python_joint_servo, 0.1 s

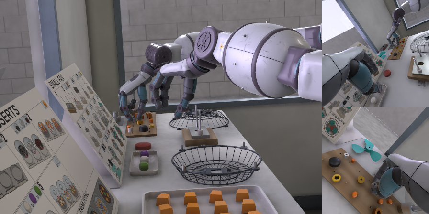R joints 117 55 -83 86 76 -53 15, 898 -332 31, 0 0 -100, 95 32 0, 4, tips 21 40 153, 24 74 155, 9 55 93. L joints 116 59 -76 120 66 -43 26, 744 97 147, 25 -24 -94, -69 64 -35, 40, tips 22 -28 153, 30 -88 154, 6 -88 154. Torso joints 278. Base. Camera 707 1263 386, 5 -98 -20, -100 -4 -5
right.servo_j([2.046, 0.964, -1.448, 1.508, 1.320, -0.931, 0.268])
right.gripper.move(0.004)
right.move_thumb(0.021, 0.040, 0.153)
right.move_index(0.024, 0.074, 0.155)
right.move_middle(0.009, 0.055, 0.093)
left.servo_j([2.020, 1.024, -1.327, 2.090, 1.158, -0.750, 0.446])
left.gripper.move(0.040)
left.move_thumb(0.022, -0.028, 0.153)
left.move_index(0.030, -0.088, 0.154)
left.move_middle(0.006, -0.088, 0.154)
torso.move(0.278)
base.move(0.000, 0.000, 0.000)

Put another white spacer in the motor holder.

right.gripper.move(0.000)
right.move_thumb(0.022, 0.044, 0.152)
right.move_index(0.025, 0.070, 0.154)
right.move_middle(0.009, 0.054, 0.089)
